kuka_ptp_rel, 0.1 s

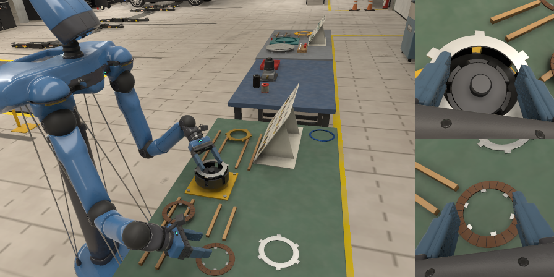R joints 33 30 89 52 -93 123, 650 -371 88, 63 53 -56, 64 -77 0, 64. L joints -9 7 127 26 -82 158, 555 38 104, 64 -55 -54, -65 -76 0, 77. Torso joints 584. Base. Camera 918 -1006 848, -29 82 -49, 95 30 -6

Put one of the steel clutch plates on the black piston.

R: PTP_REL {A1 -0.38, A2 -0.07, A3 -0.67, A4 -0.22, A5 0.69, A6 -0.37}
L: PTP_REL {A1 0.08, A2 -0.13, A3 -0.21, A4 0.09, A5 0.25, A6 -0.18}
L: GRIP(79.0)
